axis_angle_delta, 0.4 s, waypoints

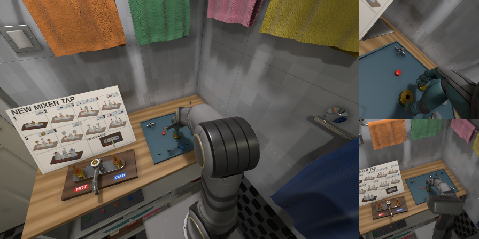R 468 -83 72, 0 1 -100, 98 -21 0, 50, tips 13 8 105, 20 70 105, 5 71 105. Base. Camera 13 122 624, 65 -32 -69, -45 -90 0

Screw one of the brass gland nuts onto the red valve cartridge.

position: 0.4 -0.9 -5.0; rotation: -0.34 -0.64 -0.69 0.7; gripper: 4.9; thumb: 0.0 0.0 0.0; index: 0.0 0.0 0.0; middle: 0.0 0.0 0.0
base: 0.0 0.0 0.0
